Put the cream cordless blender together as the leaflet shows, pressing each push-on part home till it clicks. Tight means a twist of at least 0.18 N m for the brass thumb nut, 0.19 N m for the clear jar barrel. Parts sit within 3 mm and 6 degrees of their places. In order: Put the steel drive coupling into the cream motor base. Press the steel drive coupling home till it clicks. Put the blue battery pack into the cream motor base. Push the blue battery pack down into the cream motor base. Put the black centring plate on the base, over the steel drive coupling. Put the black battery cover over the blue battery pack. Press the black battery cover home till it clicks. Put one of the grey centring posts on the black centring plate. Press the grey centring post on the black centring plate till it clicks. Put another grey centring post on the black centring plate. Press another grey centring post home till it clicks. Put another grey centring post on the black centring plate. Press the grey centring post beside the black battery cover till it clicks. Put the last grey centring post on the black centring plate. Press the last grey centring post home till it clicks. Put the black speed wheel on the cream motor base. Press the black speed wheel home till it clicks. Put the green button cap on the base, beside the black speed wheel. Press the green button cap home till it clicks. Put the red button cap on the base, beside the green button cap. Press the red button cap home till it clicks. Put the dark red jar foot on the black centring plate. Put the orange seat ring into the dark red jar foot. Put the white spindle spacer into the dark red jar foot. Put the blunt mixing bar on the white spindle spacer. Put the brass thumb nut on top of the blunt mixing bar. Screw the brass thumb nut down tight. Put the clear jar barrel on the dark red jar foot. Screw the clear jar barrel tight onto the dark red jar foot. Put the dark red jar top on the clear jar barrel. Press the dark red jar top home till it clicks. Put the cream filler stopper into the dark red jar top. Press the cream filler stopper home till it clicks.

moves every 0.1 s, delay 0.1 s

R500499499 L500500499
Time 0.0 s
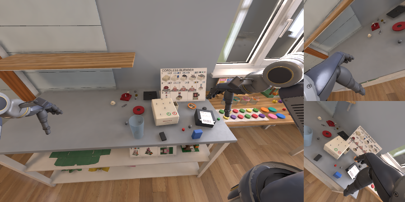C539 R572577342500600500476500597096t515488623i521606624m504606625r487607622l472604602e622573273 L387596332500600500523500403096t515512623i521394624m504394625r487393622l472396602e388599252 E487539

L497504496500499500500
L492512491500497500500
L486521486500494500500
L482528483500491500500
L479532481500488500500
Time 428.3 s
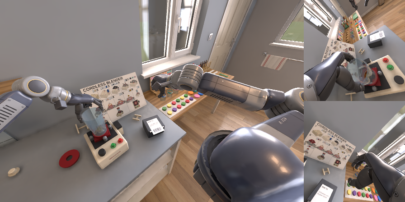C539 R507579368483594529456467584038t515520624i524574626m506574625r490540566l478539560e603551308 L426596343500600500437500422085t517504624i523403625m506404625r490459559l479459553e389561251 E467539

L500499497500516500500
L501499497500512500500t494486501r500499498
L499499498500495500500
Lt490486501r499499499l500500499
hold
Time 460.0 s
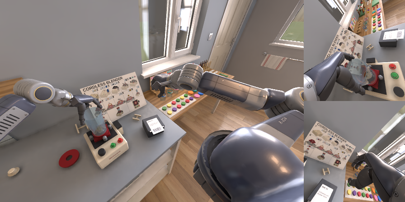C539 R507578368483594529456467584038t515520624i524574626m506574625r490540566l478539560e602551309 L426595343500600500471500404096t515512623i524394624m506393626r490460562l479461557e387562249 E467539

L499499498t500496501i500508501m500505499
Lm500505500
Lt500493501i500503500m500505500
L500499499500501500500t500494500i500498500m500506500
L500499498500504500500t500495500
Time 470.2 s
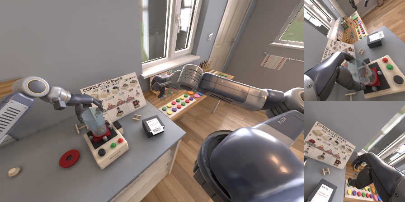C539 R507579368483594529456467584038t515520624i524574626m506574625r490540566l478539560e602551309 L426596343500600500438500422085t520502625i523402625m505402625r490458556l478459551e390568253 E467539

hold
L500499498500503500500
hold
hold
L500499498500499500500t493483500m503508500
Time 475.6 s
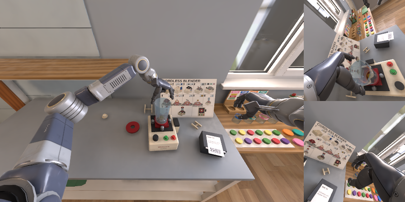C539 R593579334505594533519467592038t515520624i524574626m506574625r490540566l478539560e629551228 L514589366500600500408500460096t515512623i524394624m507394625r490460566l479460560e428563318 E506539

L468489504
L454495505e472501489
L447497504500501499500
L448500502501503498500
L455515501502505496500
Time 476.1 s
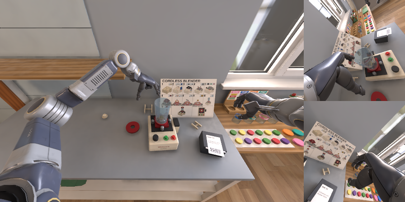C539 R593579334505594533519467592038t515520624i524574626m506574625r490540566l478539560e629551228 L493585369501600501408501461096t515512623i524394624m507394625r490460566l479460560e416563313 E506539

L463531500502506494500
L472542500501506495500e484534482
L478547501501504497500e490531484
L483548501500500499500e494527486
L486549500499497502500e496522488
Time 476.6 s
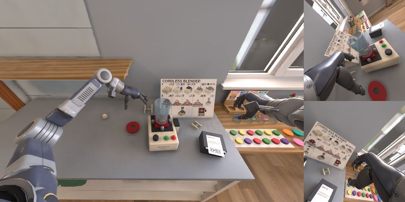C539 R593579334505594533519467592038t515520624i524574626m506574625r490540566l478539560e630551228 L476606370510599503405510469096t515512623i524394624m507394625r490460566l479460560e405580303 E506539

L488549500499495505500
L489549500498493507500
L490549500498494506500
L490549501499496503500e503518492
L492543500500498501500e503516493
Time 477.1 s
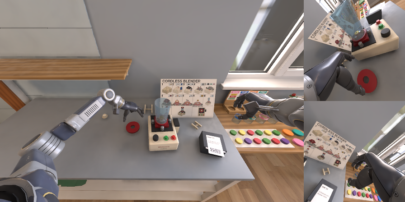C539 R593579334505594533519467592038t515520624i524574626m506574625r490540566l478539560e629551228 L469634370501600500408501460096t515512623i524394624m506394625r490460566l479460560e404592297 E506539

L493534500e504514494
L496524499
L498516499
L499508499
hold
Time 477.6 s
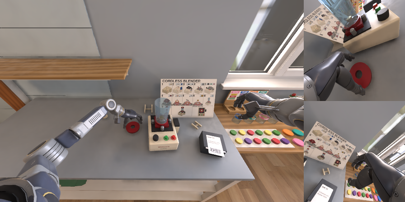C539 R593579334505594533519467592038t515520624i524574626m506574625r490540566l478539560e630551228 L467649370500600500409500459096t515512623i524394624m506394625r490460566l479460560e406598294 E506539

L500499499
hold
hold
hold
L500499500
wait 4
L500499499
hold
L498503500
L495508501500499500500
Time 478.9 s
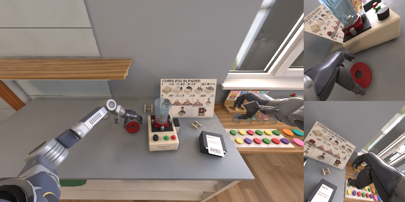C539 R593579334505594533519467592038t515520624i524574626m506574625r490540566l478539560e630551228 L467649370500600500409500459096t515512623i524394624m506394625r490460566l479460560e407599294 E506539

L496512501
L498513500
L499511499
L499508500
hold
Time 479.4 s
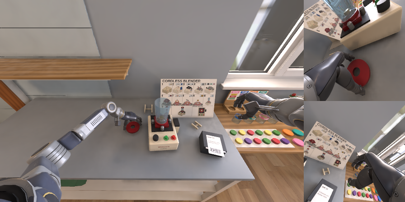C539 R593579334505594533519467592038t515520624i524574626m506574625r490540566l478539560e630551228 L466655371500600500409500458096t515512623i524394624m506394625r490460566l479460560e408601293 E506539

hold
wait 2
L500500498t500490501i500508501m500505500
L500501499
Lt500491501i500507500m500505500
Lt500498501i500501501m500505500
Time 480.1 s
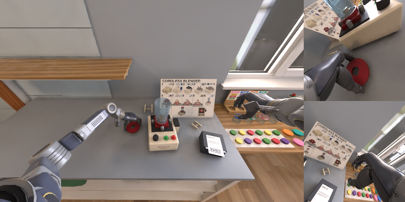C539 R593579334505594533519467592038t515520624i524574626m506574625r490540566l478539560e630551228 L466657371500600500409500458094t515507623i524399625m506397625r490460566l479460560e408602293 E506539

Lt500491502i500506502m500504501
Lt500483502i500510502m500506501r500500497l500500498
Lt501476502i499512502m500508501
Lr500500497l501500497
Li499512502m500509500r500500497
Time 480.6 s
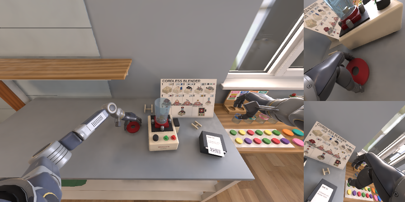C539 R593579334505594533519467592038t515520624i524574626m506574625r490540566l478539560e630551228 L466657371500600500409500458091t515505624i524399625m506398625r490460564l479460558e409602293 E506539

Li499513502l501499498
Lr500500497l500500498
hold
Lr500499497l500500498
hold
L499498499r500499498l500499498
L499487498
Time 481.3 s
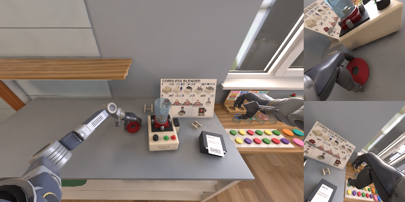C539 R593579334505594533519467592038t515520624i524574626m506574625r490540566l478539560e629551228 L466657371500600500409500458091t515505624i524399625m506398625r490459558l479460554e409602294 E506539

L500473499501500500500r500499498l500499498e493488503
L502459498e490481506
L503451495500502500500e491479507
L506448492500504499500r499499499e493479508
L510448490500505498500e495479508
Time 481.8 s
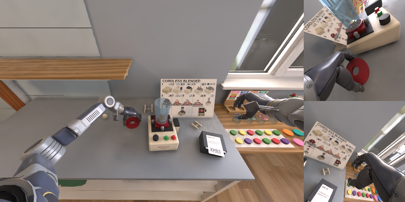C539 R593579334505594533519467592038t515520624i524574626m506574625r490540566l478539560e630551228 L467640370500600501409500459091t515505624i524399625m506398625r490458556l478459551e404595295 E506539

L512449488500506499500e497480509
L514450486500506499500e499479510
L516451485500505499500e500479510
L517452486500504499500e502478511
L519453486e504476512
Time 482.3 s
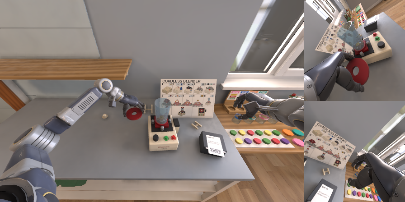C539 R593579334505594533519467592038t515520624i524574626m506574625r490540566l478539560e630551228 L474612364502600501405502469091t515505624i524399625m506398625r490457556l478459551e402583299 E506539

L521453485500500500500e505473512
L524454486500497500500
L527457489500496501500
L534463494499495501500
L540470500499494501500e528472520
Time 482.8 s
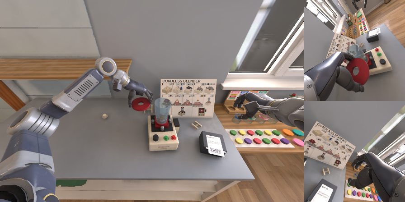C539 R593579334505594533519467592038t515520624i524574626m506574625r490540566l478539560e630551228 L487587357501600501406502467091t515505624i524399625m506398625r490457556l478459551e406568307 E506539

L544483508500494501500e533477519
L545496515500495500500e537486518
L539505517500497500500
L528510514
L516513508
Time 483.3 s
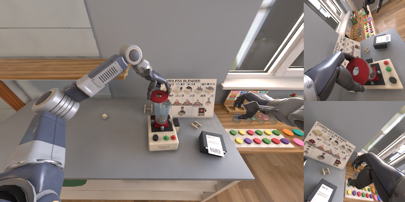C539 R593579334505594533519467592038t515520624i524574626m506574625r490540566l478539560e629551228 L510580363500600500409500458091t515505624i524399625m506398625r490457556l478459551e424558317 E506539

L506513503
L500508501
hold
hold
hold
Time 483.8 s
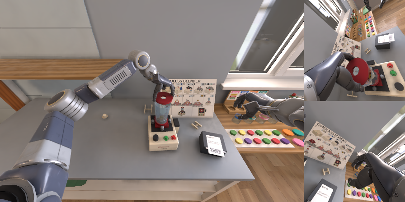C539 R593579334505594533519467592038t515520624i524574626m506574625r490540566l478539560e629551227 L515585366500600500409500458091t515505624i524399625m506398625r490457556l478459551e429560319 E506539

L499499499500499500500
hold
L498502498501500497500
L497505498503500494500
L497506498503500493500
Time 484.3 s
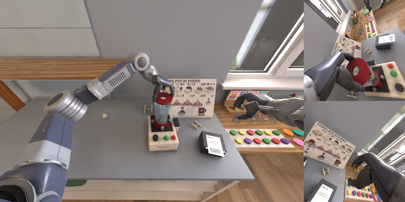C539 R593579334505594533519467592038t515520624i524574626m506574625r490540566l478539560e629551228 L515586366503600501409503458091t515505624i524399625m506398625r490457556l478459551e427561318 E506539

L497505498502500494500
L498506499
L499507499501500499500e496504498
L499505498
L497502497
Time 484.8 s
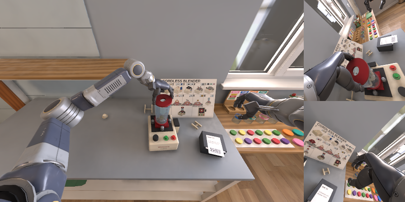C539 R593579334505594533519467592038t515520624i524574626m506574625r490540566l478539560e629551227 L515590366510599505410511458091t515505624i524399625m506398625r490457556l478459551e423567316 E506539

L496501497t502479501i498513502m501510501
L496501498
L498501499499500502500
L500501500498500505500
L502501500497500506500
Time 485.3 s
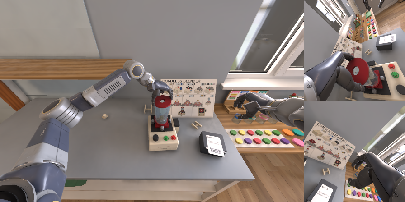C539 R593579334505594533519467592038t515520624i524574626m506574625r490540566l478539560e629551228 L514591365507600503410508458091t516504624i524398625m507398625r490457556l478459551e422567316 E506539

L503501500497500506500t499480502
L501500499499500504500
hold
L498499499500500500500
hold
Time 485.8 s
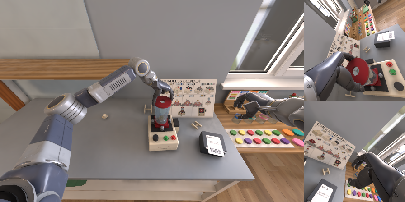C539 R593579334505594533519467592038t515520624i524574626m506574625r490540566l478539560e629551228 L514592366500600500409500458091t515506624i524399625m507399626r490457556l478459551e427564318 E506539

Lt501484502i499509502m500507501
L499500499t500495501i500503501m500502500
Lt500501500i500499500m500499500
L499499499t500502500i500498500m500498500
L499497499t500503500i500497500m500497500
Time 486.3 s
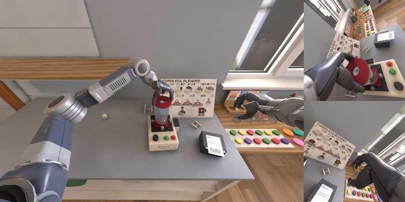C539 R593579334505594533519467592038t515520624i524574626m506574625r490540566l478539560e629551228 L514592366500600500409500458095t515508624i524398625m507398625r490457556l478459551e427564318 E506539

L499494499t500503499i500496499m500497500
L499491499t500504499r500500503l500501502
L499490499r500501503l501502505
L499490498i500498499m500499500r500502507l500501504
L499494498r500501504
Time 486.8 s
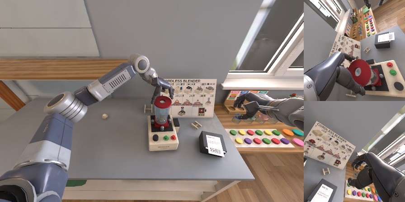C539 R593579334505594533519467592038t515520624i524574626m506574625r490540566l478539560e629551228 L514588366500600500409500458096t515513623i524397625m507394626r490458559l478460554e427562318 E506539

L499498499r500501503l500500502
Lt500499500r500500502
Ll501500502
Lr500500502
Lr500500502l501500502
Lr500500502
